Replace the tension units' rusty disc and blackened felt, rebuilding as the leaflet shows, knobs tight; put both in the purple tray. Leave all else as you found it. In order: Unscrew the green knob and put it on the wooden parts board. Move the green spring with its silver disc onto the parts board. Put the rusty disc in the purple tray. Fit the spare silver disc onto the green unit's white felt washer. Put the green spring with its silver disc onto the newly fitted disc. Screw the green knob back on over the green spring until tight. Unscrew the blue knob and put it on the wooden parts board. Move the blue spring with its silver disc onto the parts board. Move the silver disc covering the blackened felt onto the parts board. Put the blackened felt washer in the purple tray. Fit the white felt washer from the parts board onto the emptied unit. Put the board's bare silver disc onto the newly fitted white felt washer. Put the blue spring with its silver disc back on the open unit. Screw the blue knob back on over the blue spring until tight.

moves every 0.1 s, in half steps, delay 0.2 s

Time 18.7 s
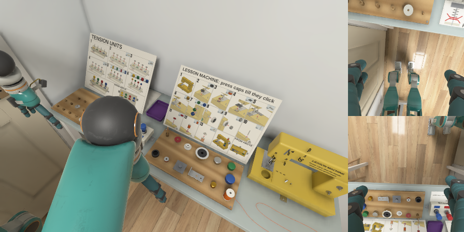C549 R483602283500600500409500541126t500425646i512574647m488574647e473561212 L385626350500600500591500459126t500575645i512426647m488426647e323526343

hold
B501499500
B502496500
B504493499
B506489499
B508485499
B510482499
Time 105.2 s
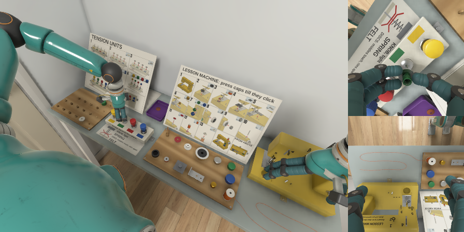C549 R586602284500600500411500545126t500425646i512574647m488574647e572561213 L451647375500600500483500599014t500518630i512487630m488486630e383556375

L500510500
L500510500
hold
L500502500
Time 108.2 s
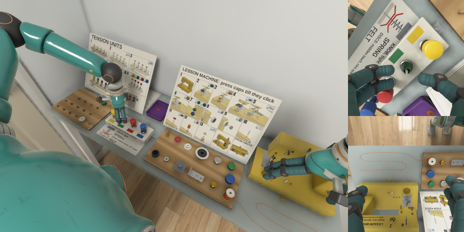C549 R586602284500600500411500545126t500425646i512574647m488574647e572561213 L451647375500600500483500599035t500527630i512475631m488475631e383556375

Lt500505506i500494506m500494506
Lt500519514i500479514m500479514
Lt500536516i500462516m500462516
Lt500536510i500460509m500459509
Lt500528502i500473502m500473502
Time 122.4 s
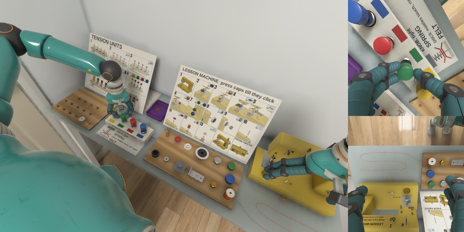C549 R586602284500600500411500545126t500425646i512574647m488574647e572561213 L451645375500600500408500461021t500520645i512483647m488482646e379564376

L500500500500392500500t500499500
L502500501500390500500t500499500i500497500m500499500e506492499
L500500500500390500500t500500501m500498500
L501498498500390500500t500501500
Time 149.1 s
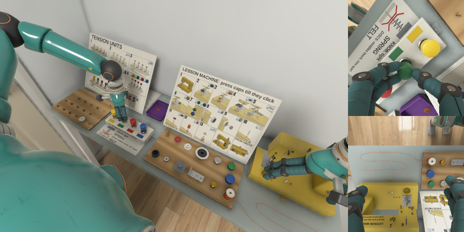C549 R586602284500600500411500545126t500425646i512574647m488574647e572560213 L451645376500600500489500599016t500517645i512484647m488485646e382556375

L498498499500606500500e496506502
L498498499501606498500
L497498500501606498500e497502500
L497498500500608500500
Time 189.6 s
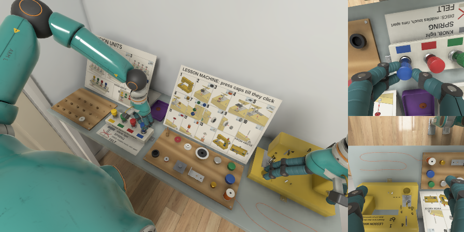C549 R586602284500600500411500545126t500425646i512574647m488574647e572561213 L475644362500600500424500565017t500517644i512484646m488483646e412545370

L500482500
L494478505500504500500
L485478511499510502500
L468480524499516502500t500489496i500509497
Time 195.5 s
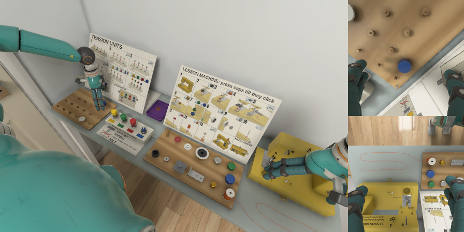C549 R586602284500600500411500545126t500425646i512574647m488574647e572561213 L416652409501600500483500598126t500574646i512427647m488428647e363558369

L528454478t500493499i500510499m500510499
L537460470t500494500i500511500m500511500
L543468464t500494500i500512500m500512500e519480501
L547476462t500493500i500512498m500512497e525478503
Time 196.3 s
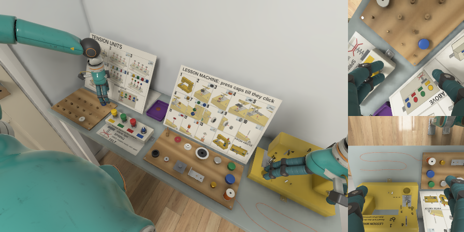C549 R586602284500600500411500545126t500425646i512574647m488574647e572560213 L429638399500600500482500598078t500552646i512458644m488458644e366551368

L549498459t500491491i500508496m500503497
L551500460t500489488i500503499m500504499
L551502460t500489489i500503500m500503500e547486507
L551504460t500491493
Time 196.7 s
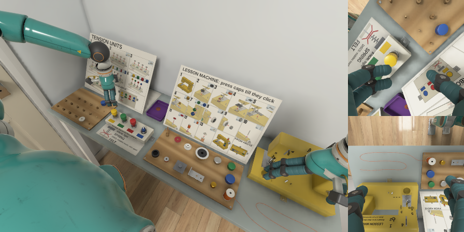C549 R586602284500600500411500545126t500425646i512574647m488574647e572560213 L440636390500600500482500598052t500541640i512472631m488472631e373549370

L552506459t500493497m500502500
L551508460t500501504i500504499m500504499
L548510461t500506503i500501500m500501500
L551510460t500497499
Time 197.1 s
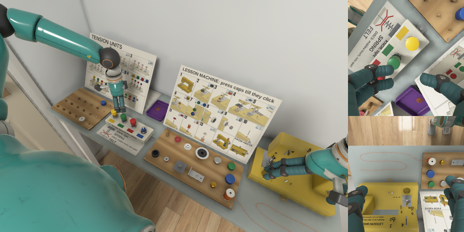C549 R586602284500600500411500545126t500425646i512574647m488574647e572561213 L452637381500600500482500598037t500529629i512475631m488474631e384547371

L551512460t500495497i500499500
L548516461499500502500i500499500m500499500
L548518461
L549522464e562500496
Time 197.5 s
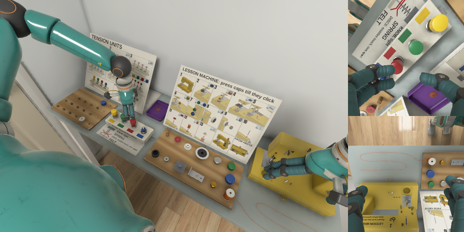C549 R586602284500600500411500545126t500425646i512574647m488574647e572561213 L462640372500600500483500598035t500528630i512476631m488476631e395547373

L545524466e561504495
L532530473
L520536482501500498500
L509540494
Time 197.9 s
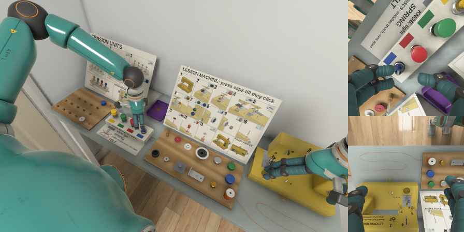C549 R586602284500600500411500545126t500425646i512574647m488574647e572561213 L473644364499600500483500598034t500526630i512475631m488475631e408548372

L503540500
L500534500
L500524500
L498512499
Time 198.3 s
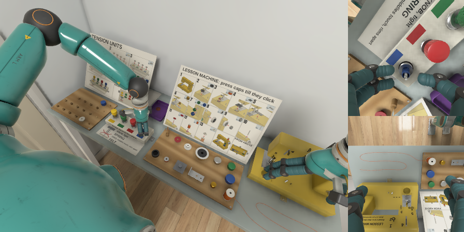C549 R586602284500600500411500545126t500425646i512574647m488574647e572560213 L475653361500600500483500598034t500526630i512475631m488475631e414552373

hold
hold
hold
Lt500496500i500505500m500505500
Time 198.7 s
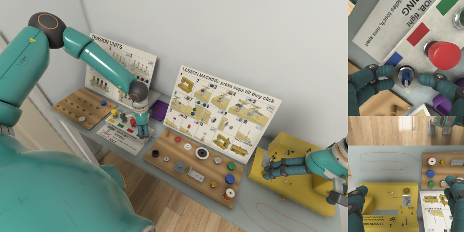C549 R586602284500600500411500545126t500425646i512574647m488574647e572560213 L475656361500600500483500598034t500526630i512475631m488475631e415554373

hold
Lt500496500i500505500m500505500
Lt500497500i500505500m500505500
Lt500497500i500505500m500505500
Lt500497500i500505500m500505500
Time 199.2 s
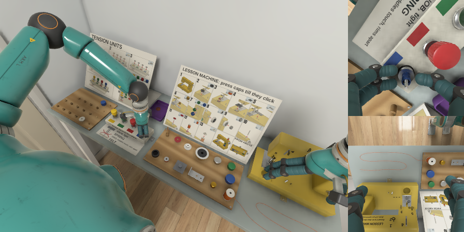C549 R586602284500600500411500545126t500425646i512574647m488574647e572560213 L475656361500600500483500598025t500522630i512480631m488480631e415554373

Lt500497500i500505500m500505500
Lt500496500i500505500m500505500
Lt500496500i500505500m500505500
Lt500500499i500501499m500500499
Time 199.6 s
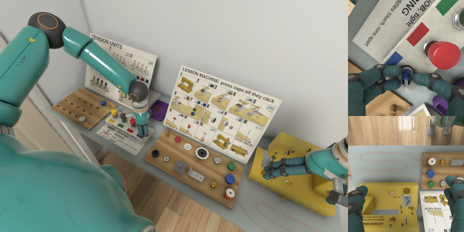C549 R586602284500600500411500545126t500425646i512574647m488574647e572560213 L475656361500600500483500598016t500519630i512486631m488486631e415554373

Lt500499498i500502498m500501498
hold
Lt500497499i500502499m500502499
Li500502500m500502500
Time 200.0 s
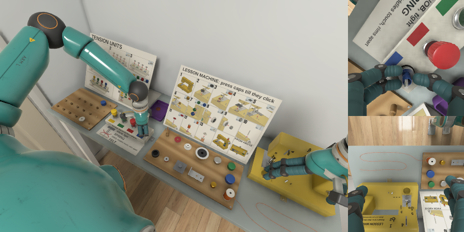C549 R586602284500600500411500545126t500425646i512574647m488574647e572560213 L475656361500600500483500598015t500519629i512487630m488487630e415554373

hold
hold
hold
L500494500
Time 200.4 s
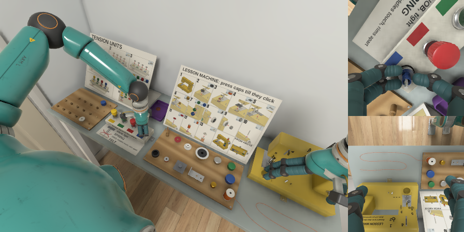C549 R586602284500600500411500545126t500425646i512574647m488574647e572560213 L475656361500600500483500598015t500518629i512487631m488487631e415554373

L500484500
L502478501
L500478500
L500478500
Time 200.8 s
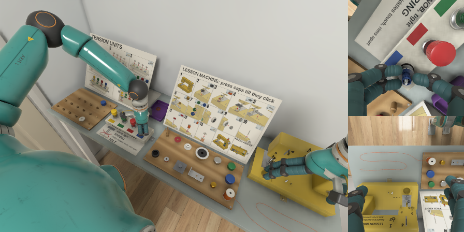C549 R586602284500600500411500545126t500425646i512574647m488574647e572561213 L475654361500600500483500598014t500518630i512487631m488487631e414553373

L500476500
L500472500
L497470500
L483474507
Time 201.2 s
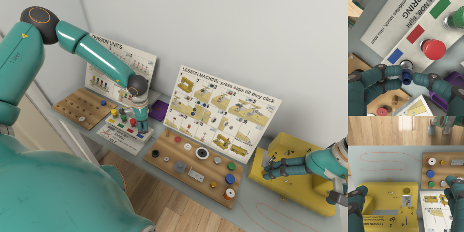C549 R586602284500600500411500545126t500425646i512574647m488574647e572560213 L475648361500600500483500598014t500518630i512487631m488487631e412551373

L464478516
L440486525
L421492534
L409498540e408496498
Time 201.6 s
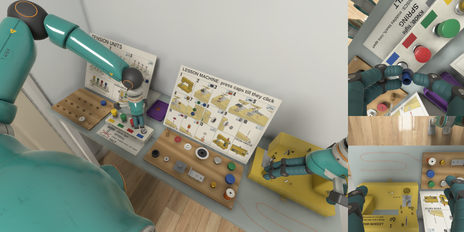C549 R586602284500600500411500545126t500425646i512574647m488574647e572560213 L470643364500600500483500598014t500518630i512487631m488487631e407547372

L404500541e404500492
L405502540e402506489
L404504541e404508482
L401510542499500502500
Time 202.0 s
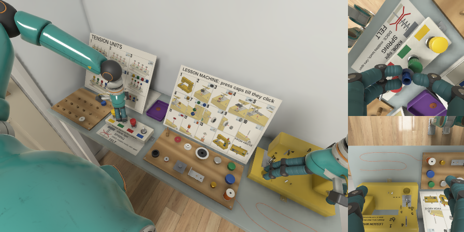C549 R586602284500600500411500545126t500425646i512574647m488574647e572561213 L450642372501600500483500598014t500518630i512487631m488487631e387547372

L404510541
L404512541
L404514541t500498499i500503498m500503499
L404514541
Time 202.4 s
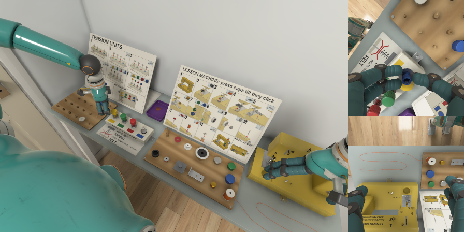C549 R586602284500600500411500545126t500425646i512574647m488574647e572561213 L429644382500600500483500598014t500518630i512487631m488487631e366550367

L405516542
L405520542
L406522541
L410526539
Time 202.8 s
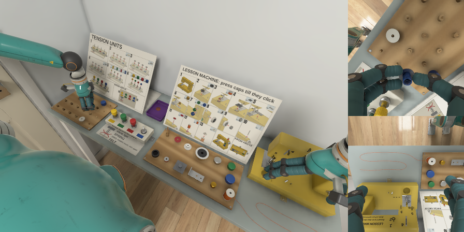C549 R586602284500600500411500545126t500425646i512574647m488574647e572561213 L408647391500600500483500598014t500518630i512487631m488487631e350556360

L418528535
L436530528
L453530520
L475528511
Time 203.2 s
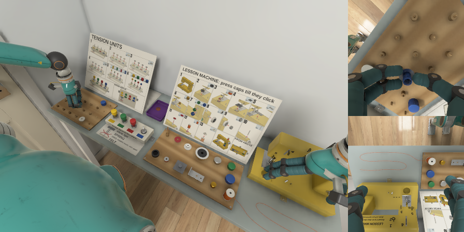C549 R586602284500600500411500545126t500425646i512574647m488574647e572561213 L389653399500600500482500598014t500518630i512487631m488487631e341560354

L489522505
L498512503
L500504500
hold
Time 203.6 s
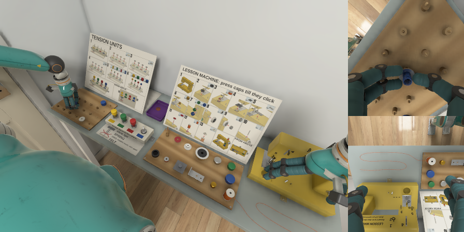C549 R586602284500600500411500545126t500425646i512574647m488574647e572561213 L384659401500600500483500598014t500518630i512487630m488487631e340562354

hold
L503500500
L503502500
L502508501
L500510500
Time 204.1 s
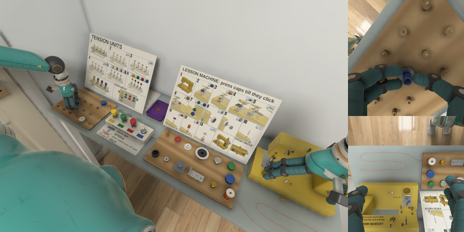C549 R586602284500600500411500545126t500425646i512574647m488574647e572561213 L385659401500600500483500598014t500518630i512487630m488487631e341562354

L500508500
hold
L500500500
hold
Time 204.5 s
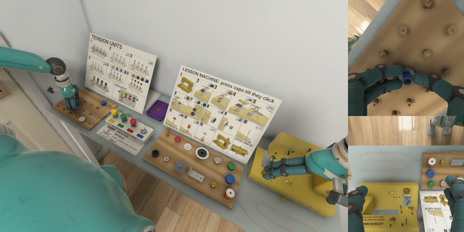C549 R586602284500600500411500545126t500425646i512574647m488574647e572561213 L385661401500600500483500598014t500518630i512487630m488487631e341562355

Lt500498499i500502499m500501499
Lt500499500i500501500m500501500
L500498500t500501500i500499500m500499500
L500496500t500502500i500498500m500498500
L500494500t500504500i500496500m500496500
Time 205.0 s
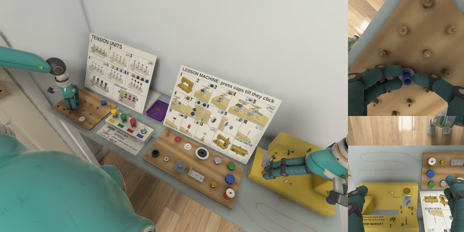C549 R586602284500600500411500545126t500425646i512574647m488574647e572561213 L385661401500600500483500598014t500519630i512487630m488487631e341562355

L500484500t500507500i500491500m500490500
L503470500t500506500i500490500m500489500
L512464494i500492500
L525464489
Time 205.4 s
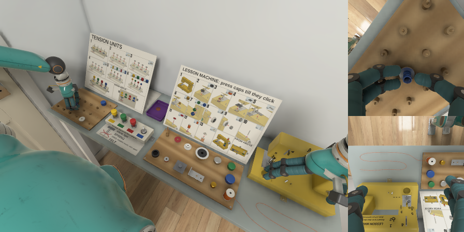C549 R586602284500600500411500545126t500425646i512574647m488574647e572561213 L385659401500600500483500598023t500523630i512483631m488483631e341562354

L550466479500498500500
L572470468
L588476460500498500500
L594480459
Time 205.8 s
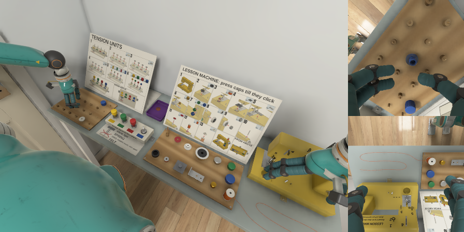C549 R586602284500600500411500545126t500425646i512574647m488574647e572561213 L391651399500600500482500598034t500527630i512475631m488475631e340561353

L595484460500498500500
L596486459498496499500
L598488457e570480540
L598490457500498500500
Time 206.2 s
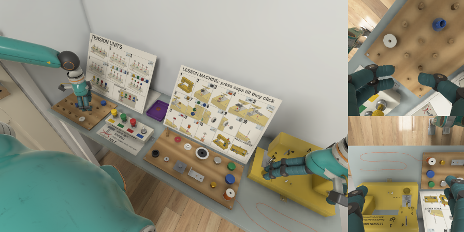C549 R586602284500600500411500545126t500425646i512574647m488574647e572561213 L411646390500600501481499598035t500527630i512475631m488475631e348558360

L598492457500498500500
L596494459
L596496459498498499500e592486530
L598496457
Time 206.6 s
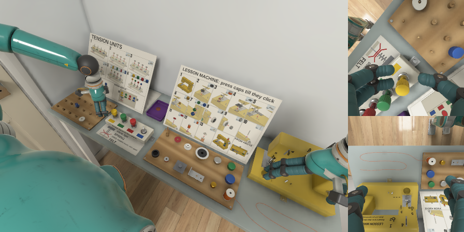C549 R586602284500600500411500545126t500425646i512574647m488574647e572561213 L432644380500600501479499598035t500527630i512475631m488475631e364554368

L598498457500498500500
L596502459500496500500
L593504461e597498506
L583508464
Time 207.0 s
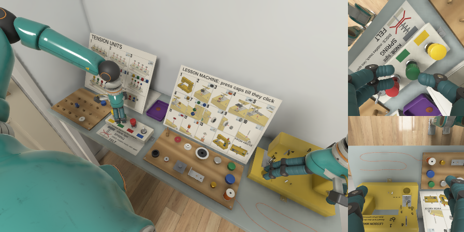C549 R586602284500600500411500545126t500425646i512574647m488574647e572560213 L453644371499600500477500597035t500527630i512475631m488475631e386552374

L568512470501498498500
L554516477
L531526488
L511536495498498499500
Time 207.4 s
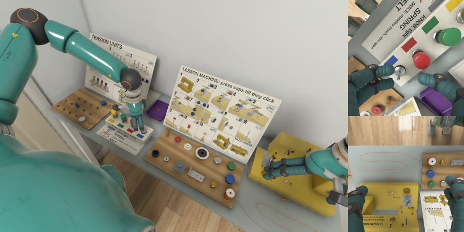C549 R586602284500600500411500545126t500425646i512574647m488574647e572561213 L471645363500600500475499597035t500527630i512475631m488475631e405553375

L500540500
L499538502500500500500
L500532500
L500522500
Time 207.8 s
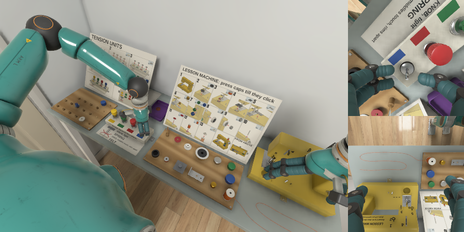C549 R586602284500600500411500545126t500425646i512574647m488574647e572561213 L475652361500600500474500597035t500527630i512475631m488475631e411557375

L500510500
hold
L500500500
hold
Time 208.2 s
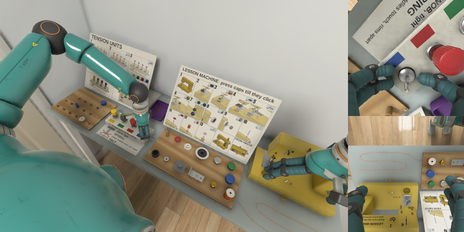C549 R586602284500600500411500545126t500425646i512574647m488574647e572561213 L475657361500600500474500597035t500527630i512475631m488475631e412560376

hold
hold
L500498503
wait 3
Lt500492500i500505500m500505500
hold
Li500505500m500505500
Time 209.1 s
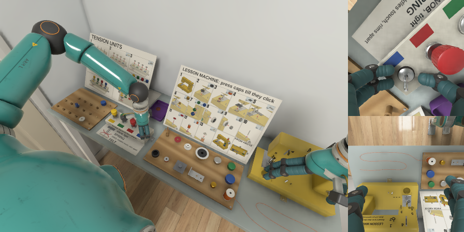C549 R586602284500600500411500545126t500425646i512574647m488574647e572561213 L475657361500600500474500597035t500527630i512475631m488475631e412560376

Li500505500m500505500
Lt500504499i500505500m500505500
Lt500504499i500505500m500505500
Li500505500m500505500
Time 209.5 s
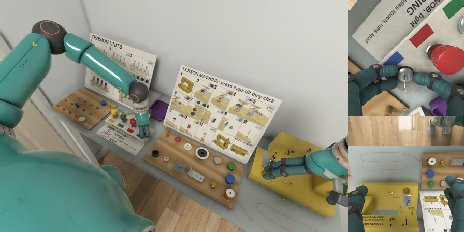C549 R586602284500600500411500545126t500425646i512574647m488574647e572561213 L475657361500600500474500597022t500519630i512481631m488480631e412560376

Li500505500m500505500
Li500505500m500505500
L500500500t500497499i500501499m500501499
Lt500495499i500502498m500501498
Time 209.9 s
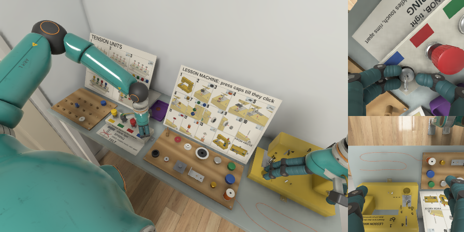C549 R586602284500600500411500545126t500425646i512574647m488574647e572561213 L475657361500600500474500597020t500523629i512486631m488486631e412560376

Lt500495499m500501498
Lt500496500i500503499m500503499
Lt500497499
Lt500497499
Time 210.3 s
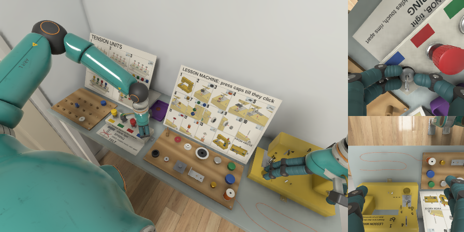C549 R586602284500600500411500545126t500425646i512574647m488574647e572561213 L475657361500600500474500597016t500520629i512487631m488486630e412560376

Li500504498
hold
hold
L500492500
L500482500
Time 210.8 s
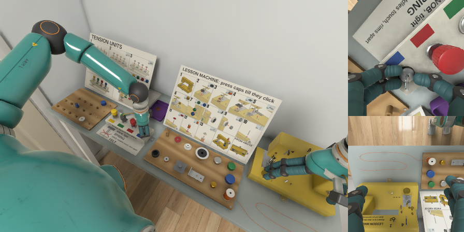C549 R586602284500600500411500545126t500425646i512574647m488574647e572561213 L475657361500600500474500597016t500519629i512487631m488486631e412560376

L500478500
L500478500e499482494
L500478500
L500476500
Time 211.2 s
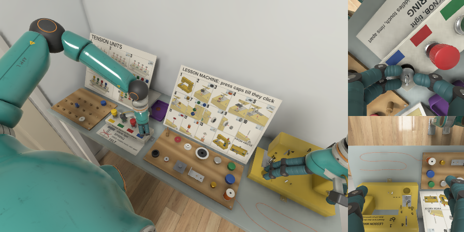C549 R586602284500600500411500545126t500425646i512574647m488574647e572561213 L475654361500600500474500597016t500520629i512487631m488486631e411558376

L500474500
L499472502
L488470506
L474474516500502500500
